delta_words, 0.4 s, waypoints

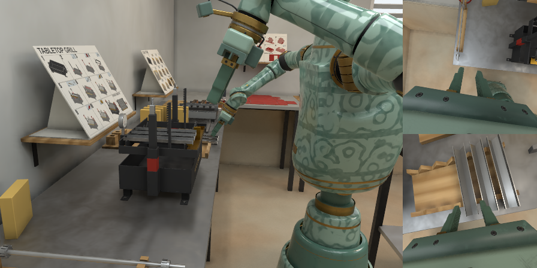R 73 415 1538, -50 86 6, 11 0 99, 46. L 30 96 622, -39 92 2, 20 7 98, 28. Base. Camera 484, 1 27 96, 100 -3 0

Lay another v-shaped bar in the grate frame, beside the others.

R left 35 down 27 away 1 tipaway 0 L right 0
